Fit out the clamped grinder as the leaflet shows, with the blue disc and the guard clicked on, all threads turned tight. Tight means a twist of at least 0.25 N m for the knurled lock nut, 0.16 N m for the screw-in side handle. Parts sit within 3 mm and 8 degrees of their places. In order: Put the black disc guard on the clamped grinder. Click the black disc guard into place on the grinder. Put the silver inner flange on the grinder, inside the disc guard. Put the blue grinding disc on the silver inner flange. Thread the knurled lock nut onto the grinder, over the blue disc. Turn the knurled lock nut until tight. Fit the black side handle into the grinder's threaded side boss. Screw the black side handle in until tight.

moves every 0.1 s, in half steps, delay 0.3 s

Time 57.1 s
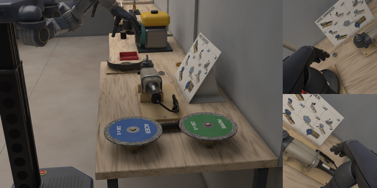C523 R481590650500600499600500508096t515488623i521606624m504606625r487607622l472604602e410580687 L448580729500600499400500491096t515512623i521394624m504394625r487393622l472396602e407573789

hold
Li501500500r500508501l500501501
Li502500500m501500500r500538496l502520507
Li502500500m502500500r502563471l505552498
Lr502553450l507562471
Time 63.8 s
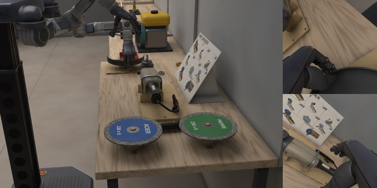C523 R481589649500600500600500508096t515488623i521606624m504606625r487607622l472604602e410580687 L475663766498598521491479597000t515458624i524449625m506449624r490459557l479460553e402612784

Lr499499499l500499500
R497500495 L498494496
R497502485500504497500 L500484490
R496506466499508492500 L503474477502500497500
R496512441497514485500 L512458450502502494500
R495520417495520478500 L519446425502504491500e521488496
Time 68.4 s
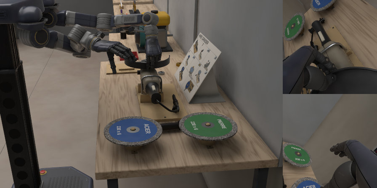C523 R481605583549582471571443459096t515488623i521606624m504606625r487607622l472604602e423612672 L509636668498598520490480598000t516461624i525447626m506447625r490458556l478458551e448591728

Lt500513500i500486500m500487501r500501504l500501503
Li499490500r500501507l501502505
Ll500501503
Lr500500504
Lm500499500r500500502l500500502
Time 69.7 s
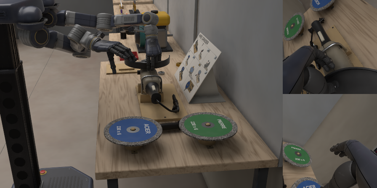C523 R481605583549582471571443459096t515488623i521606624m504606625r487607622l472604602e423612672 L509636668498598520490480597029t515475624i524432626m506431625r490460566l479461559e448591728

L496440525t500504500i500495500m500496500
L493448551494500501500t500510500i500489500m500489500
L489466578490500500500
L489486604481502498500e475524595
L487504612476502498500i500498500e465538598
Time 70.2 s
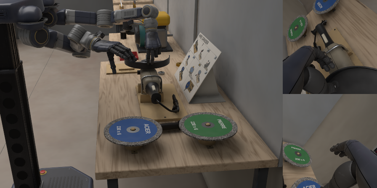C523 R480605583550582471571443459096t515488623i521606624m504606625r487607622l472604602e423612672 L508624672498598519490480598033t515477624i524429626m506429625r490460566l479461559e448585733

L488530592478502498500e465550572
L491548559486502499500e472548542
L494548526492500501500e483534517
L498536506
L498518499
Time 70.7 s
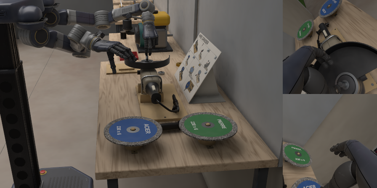C523 R481605583549582471571443459096t515488623i521606624m504606625r487607622l472604602e423612672 L506625695500600503491497600049t515485624i524421626m506421625r490460566l479461559e442593752

R497500498
hold
hold
hold
L498500499
L498504499
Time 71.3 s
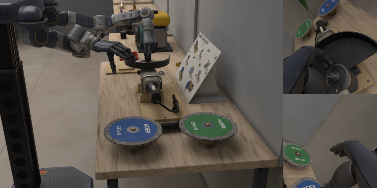C523 R480605583549582471571443459096t515488623i521606624m504606625r487607622l472604602e423612672 L506633699500600499491501600050t515485624i524421626m506421625r490460566l479461559e439599755

L498514499
L500520497
L498520499
L497520498
L497528500503500500500i500499500
L497536500
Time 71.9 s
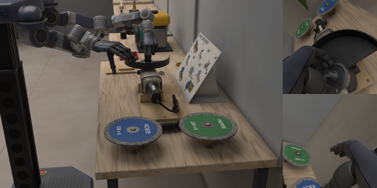C523 R480605583549582471571443459096t515488623i521606624m504606625r487607622l472604602e423612672 L506635699500600499491501600049t515486624i524422626m506421625r490460566l479461559e439600755

L499542502i500498500
L499544502t500499501
Li501497500m501498500
L499540504i501496501m501497501
L499532504
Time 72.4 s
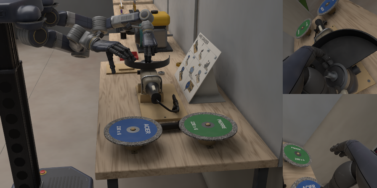C523 R480605583550582471571443459096t515488623i521606624m504606625r487607622l472604602e423612672 L506636698501600499491501600050t515487624i523423625m506422625r490460566l479461559e439601754

L499518504t500498501i501495501m500497501
L498500503t500498501i500495501m500497501
L498488503m500497501
L497480500i500497501
L494480498t500501499i500501500m500501500
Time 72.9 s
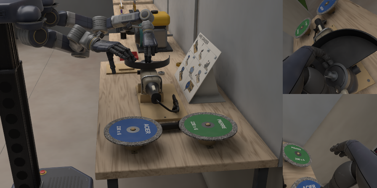C523 R480605583549582471571443459096t515488623i521606624m504606625r487607622l472604602e423612672 L506636698500600500491500600049t516485625i524421625m507421625r490460566l479461559e439600754

L494488498i500503499e503488502
Li500503499
hold
hold
hold
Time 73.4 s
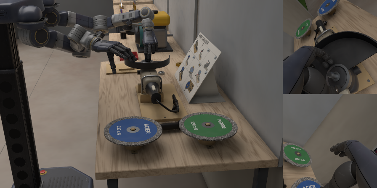C523 R480605583550582471571443459096t515488623i521606624m504606625r487607622l472604602e423612672 L506633698500600500491500600051t515486624i524420625m507420626r490460566l479461559e439598755

hold
L497500498
L497500498
hold
hold
L498486499
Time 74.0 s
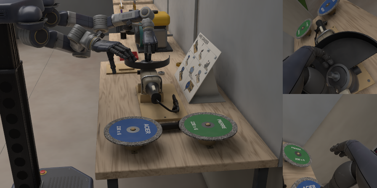C523 R480605583550582471571443459096t515488623i521606624m504606625r487607622l472604602e423612672 L506633698500600500491500600051t515486624i524421625m507420626r490460566l479461559e439599755

L499472502
L504462511499494502500
L514464524499484504500t500504500i500496500m500496499
L530480549498470509500
L545500572498458512500t500504500m500497500
L553516591497450510500
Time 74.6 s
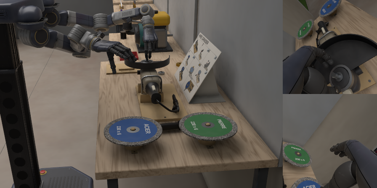C523 R480605583549582471571443459096t515488623i521606624m504606625r487607622l472604602e423612672 L507627700499600500488500599051t515486624i524420625m507420626r490460566l479461559e440595755

L551528600497446507500e493496515
L540542604499450502500e482508526
L528554599500454497500e473522534
L521562596502446494500e462538541
L519566592505438494500e458542540
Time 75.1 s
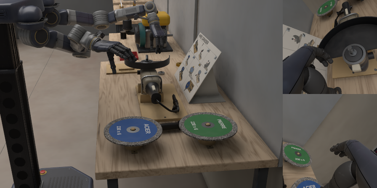C523 R481605583549582471571443459096t515488623i521606624m504606625r487607622l472604602e423612672 L520630722491599495447500585059t515490624i524417625m507416625r490460566l479461559e438594759

L517566588508430493500
L515570581511426496500
L513568567510434497500
L510566552507446498500
L506552531504466498500
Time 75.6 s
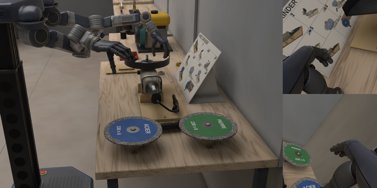C523 R480605583550582471571443459096t515488623i521606624m504606625r487607622l472604602e423612672 L527648749498600495409500542059t515490624i524417625m507416625r490460566l479461559e427604770

L501534511504486498500
L500516500
hold
L497498498500500500500
hold
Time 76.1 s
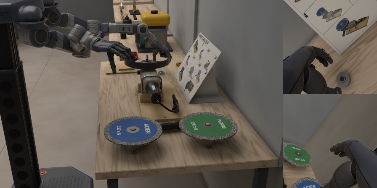C523 R481605583549582471571443459096t515488623i521606624m504606625r487607622l472604602e423612672 L529662759500600499400500509059t515490624i524417625m507416625r490460566l479461559e425608769

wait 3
L498496496
hold
L498496499
hold
hold
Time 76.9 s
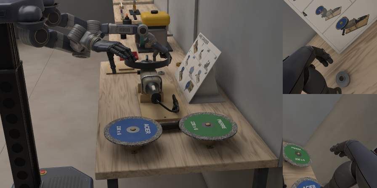C523 R480605583549582471571443459096t515488623i521606624m504606625r487607622l472604602e423612672 L529663759500600500400500509059t515490624i524417625m507416625r490460566l479461559e425608769

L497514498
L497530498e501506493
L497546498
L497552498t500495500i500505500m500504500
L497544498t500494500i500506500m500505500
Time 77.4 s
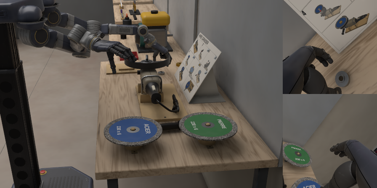C523 R480605583549582471571443459096t515488623i521606624m504606625r487607622l472604602e423612672 L529666759500600500400500509059t515490624i524417625m507416625r490460566l479460559e425609768

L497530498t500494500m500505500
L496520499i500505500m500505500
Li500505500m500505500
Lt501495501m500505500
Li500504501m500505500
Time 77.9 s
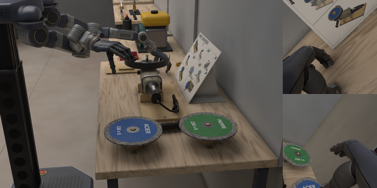C523 R480605582550582471571443459096t515488623i521606624m504606625r487607622l472604602e423612672 L529674759500600500400500509050t514487624i524423625m507422625r490460566l479461559e427612765

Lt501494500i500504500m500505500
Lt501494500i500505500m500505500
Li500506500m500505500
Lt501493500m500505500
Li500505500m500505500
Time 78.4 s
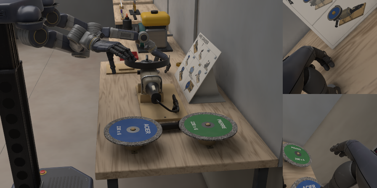C523 R480605583550582471571443459096t515488623i521606624m504606625r487607622l472604602e423612672 L529674759499600500400499509043t514488624i524430625m507430625r490460566l479461559e427612764

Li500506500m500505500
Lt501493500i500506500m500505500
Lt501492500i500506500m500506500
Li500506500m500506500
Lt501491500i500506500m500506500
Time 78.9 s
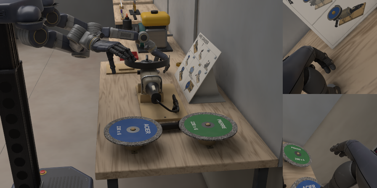C523 R480605583550582471571443459096t515488623i521606624m504606625r487607622l472604602e423612672 L529674759499600500400499509035t514487624i524438626m507437626r490460566l479461559e427612764

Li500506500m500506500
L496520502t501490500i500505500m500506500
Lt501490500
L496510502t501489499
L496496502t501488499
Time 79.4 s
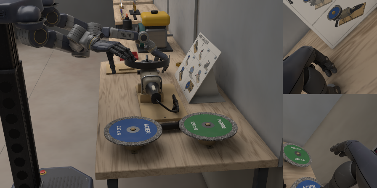C523 R480605583550582471571443459096t515488623i521606624m504606625r487607622l472604602e423612672 L529674759499600500400499509025t514487625i524447626m507448626r490460566l479461559e427612764

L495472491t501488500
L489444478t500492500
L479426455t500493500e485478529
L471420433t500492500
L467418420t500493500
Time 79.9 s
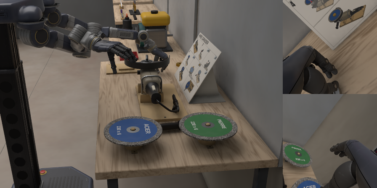C523 R481605583549582471571443459096t515488623i521606624m504606625r487607622l472604602e423612672 L529670758499600500400499509010t515475624i524449626m507450626r490460566l479461559e426612766

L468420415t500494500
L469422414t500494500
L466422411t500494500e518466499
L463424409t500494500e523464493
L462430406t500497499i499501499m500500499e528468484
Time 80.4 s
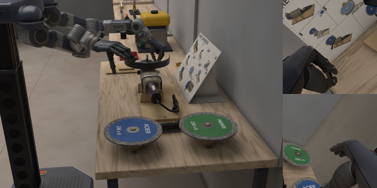C523 R480605583549582471571443459096t515488623i521606624m504606625r487607622l472604602e423612672 L521647737501600500400501509000t515464624i524449626m507450626r490460566l479461559e423605773

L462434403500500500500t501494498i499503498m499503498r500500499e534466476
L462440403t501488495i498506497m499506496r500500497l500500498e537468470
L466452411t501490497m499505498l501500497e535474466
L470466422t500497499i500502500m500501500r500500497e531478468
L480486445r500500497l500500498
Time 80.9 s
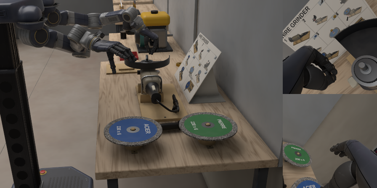C523 R480605583549582471571443459096t515488623i521606624m504606625r487607622l472604602e423612672 L511628711501600500400501509000t515458624i523450625m506450625r490460565l479460559e431596769

L488504470l500500498
L493508489i499502499r500499498l500499498
L495504496
hold
hold
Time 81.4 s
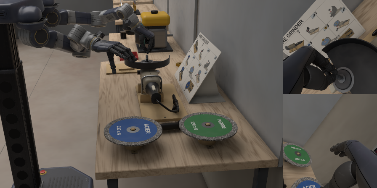C523 R480605583549582471571443459096t515488623i521606624m504606625r487607622l472604602e423612672 L506625699500600500400500509000t515459624i524451625m506450625r490459561l479460555e435593764

hold
hold
hold
L499500502
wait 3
L505500504499498507500
L512502507500498516500
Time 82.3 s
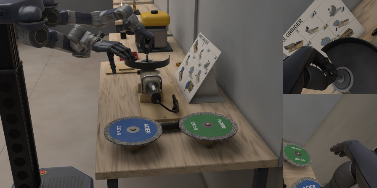C523 R480605583549582471571443459096t515488623i521606624m504606625r487607622l472604602e423612672 L506625699500600500400500509000t515459624i524450625m506450625r490459560l479459554e435594764

L517502511499500520500
L518502512500500523500
L515506510499500520500
L511510506499500514500
L503518505499500507500
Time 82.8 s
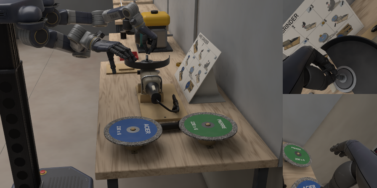C523 R480605583549582471571443459096t515488623i521606624m504606625r487607622l472604602e423612672 L509626701485599499401486508000t515459624i524450625m506450625r490459560l479459554e438591760

L499526502
L497528500500500500500
L498520499t501497499i500501499l500500501
L498512499t500505501i501493502m501493501r500500502
Lt500520501i502479502m501479501r500501504l500500502
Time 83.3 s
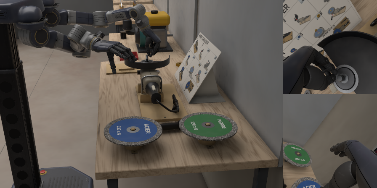C523 R480605583549582471571443459096t515488623i521606624m504606625r487607622l472604602e423612672 L511632702478598499403479508000t515459624i524450625m506450625r490459560l479459554e439593757

Lt500529500i501470500m501469500r500501505
Lt500525500i499479499m500475499r500501503l500500502
Li498485498m499486499r500500502
Ll500500502
hold
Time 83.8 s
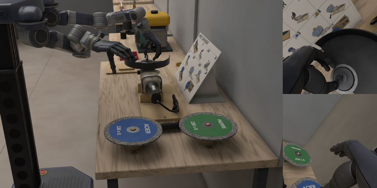C523 R480605583549582471571443459096t515488623i521606624m504606625r487607622l472604602e423612672 L511633702478598499403479508047t515484625i525423626m507422626r490460565l478459557e439594757

Li500499500l500501501
Ll501501501
Ll501501501
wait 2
L498486499e502484501
L499472502e506476499
L503466510501496498500e504482498
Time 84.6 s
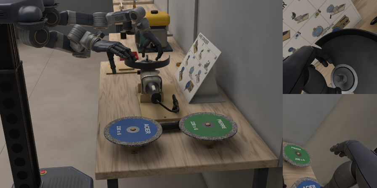C523 R480605583549582471571443459096t515488623i521606624m504606625r487607622l472604602e423612672 L511633702478598499403479508058t515490625i523417625m506417625r490460566l479461560e439594757

L505468519501492498500i500499500m500499500
L506490538502482497500
L507518562504472495500
L509538584503462493500
L512546597505454491500e473522534
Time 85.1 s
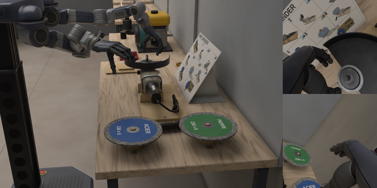C523 R480605583550582471571443459096t515488623i521606624m504606625r487607622l472604602e423612672 L512627707480598498402480501059t515490625i524416625m506416625r490460566l479461560e439590759

L513550602506450492500e473518530
L512550604507450491500e477522522
L512550604506450489500e481522518
L513552602506450489500e487518510
L513550602507452491500
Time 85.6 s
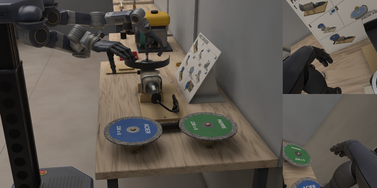C523 R480605583549582471571443459096t515488623i521606624m504606625r487607622l472604602e423612672 L516640733489599496409488459059t515490625i524416625m506416625r490460566l479461560e432596767

L513550600507454491500
L511554586506460492500
L507556565505468494500
L504546537504482495500
L500530513502492497500
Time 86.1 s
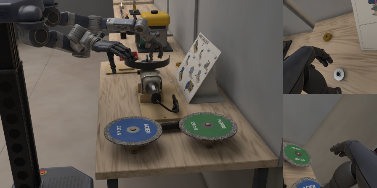C523 R480605583550582471571443459096t515488623i521606624m504606625r487607622l472604602e423612672 L520653759498600498433497426059t515490625i524416625m506416625r490460566l479461560e429601769

L499514502
hold
hold
L497498498
hold
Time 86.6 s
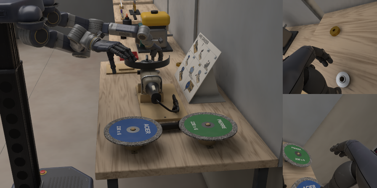C523 R480605583549582471571443459096t515488623i521606624m504606625r487607622l472604602e423612672 L522663766500600500443500418059t515490625i524416625m506416625r490460566l479461560e429605766

L497506498
L497520495e505502494
L497536495499500502500
L498548496
L498550496t500496500i500505500m500505500
L497538498
L497522498t500496500i500505500m500505500
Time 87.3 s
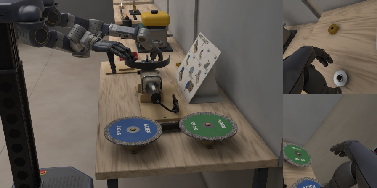C523 R480605583549582471571443459096t515488623i521606624m504606625r487607622l472604602e423612672 L521669766500600499442499418059t515490625i524416625m506416625r490460566l479461560e430607764

L498508499t500496500i500505500m500505500
Lt500496500i500505500m500505500
Lt500496500i500505500m500505500
Lt500496500i500505500m500505500
Lt500495500i500505500m500505500
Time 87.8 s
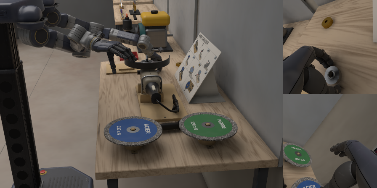C523 R480605583549582471571443459096t515488623i521606624m504606625r487607622l472604602e423612672 L521676765499600499442499418048t515486625i523422625m506422625r490460566l479461560e430610762

Lt500495500i500505500m500505500
Lt500496499i500501500m500501500
Lt501488497i499504499m500504498r500500498l500500498
Lt501479495i499508498m500508497r500500497
Lt502478494i499510497m500510496l500500497
Lt501478495i499512497m500511496r500500497
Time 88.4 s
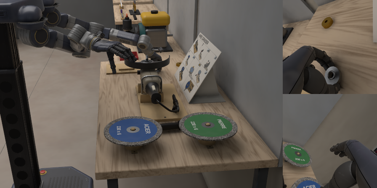C523 R480605583549582471571443459096t515488623i521606624m504606625r487607622l472604602e423612672 L521676766500600499442499418038t515482625i524429626m506429626r490460566l479461560e430610762

Lr500500497l501499498
Lr500500497l501499498
L497496498t501485497i499508499m500508498r500500497l500499498
L497494498l500500498
Lr500499497l500500498
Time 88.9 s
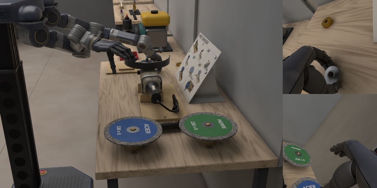C523 R480605583549582471571443459096t515488623i521606624m504606625r487607622l472604602e423612672 L521677766500600499442499418035t515479624i524429625m506429625r490460561l479460556e430610762

Ll500499498
hold
hold
L497484498r499499499l500499499
L497468495
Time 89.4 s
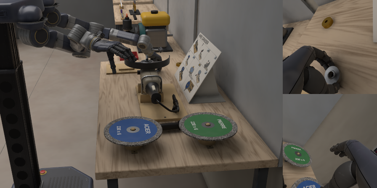C523 R480605583549582471571443459096t515488623i521606624m504606625r487607622l472604602e423612672 L521676765499600499442499418036t515480624i524429626m507429625r490459557l478459552e430610762

L496450486500504500500
L491436470500510500500t502484497i499509498r500498499e498476519
L484426446500518500500t502481496i499510497m499510497e495474522
L480422423502524501500t502479495i499511497m499511496e499474514
L479420411502526501500t502478495e504474508
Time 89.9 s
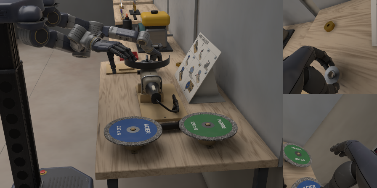C523 R481605583549582471571443459096t515488623i521606624m504606625r487607622l472604602e423612672 L521667762500600499440499420036t515480624i524429626m507429625r490458556l478458551e429607766

L477420407500528500500e509470505
L477420404500530500500m500510497
L478422403499530502500
L477426400499530502500
L474430398500530500500e525470479
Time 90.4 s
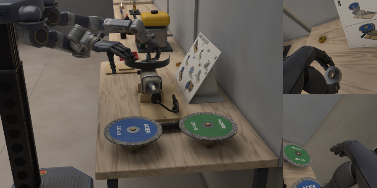C523 R480605583549582471571443459096t515488623i521606624m504606625r487607622l472604602e423612672 L515645739500600500422500438035t515480624i524429625m506430625r490457556l478458551e430599769

L474436395500530500500e528464474
L474442395499528502500
L475454403499526502500
L481468418500522500500
L485488445500516500500
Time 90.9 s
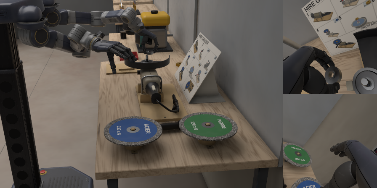C523 R480605583549582471571443459096t515488623i521606624m504606625r487607622l472604602e423612672 L509627711499600500407500462035t515480624i524429625m506429625r490457556l478458551e436591762

L491502470498508499500
L496506489e501498498
Le500496500
L499498502500500500500
hold
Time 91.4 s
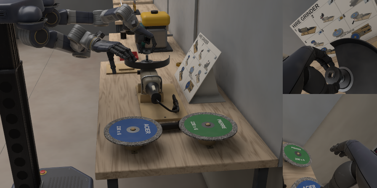C523 R480605583549582471571443459096t515488623i521606624m504606625r487607622l472604602e423612672 L506624698500600500403500474035t516480624i524429625m506430625r490457556l478458551e440590757

L497500500
L498506503497500500500
L499510504494500501500
L498516503496500499500
L499520502497500498500
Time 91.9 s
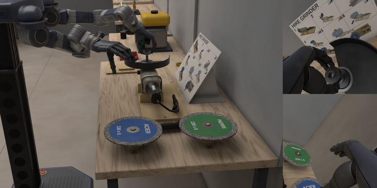C523 R480605583549582471571443459096t515488623i521606624m504606625r487607622l472604602e423612672 L506625698500600499403499474035t516480624i524429625m506430625r490457556l478458551e439591758

L497524500
L497526500
L498524499
L497518498t501483497i499509498m500508498
L497508498t500494499i499503499m500503499
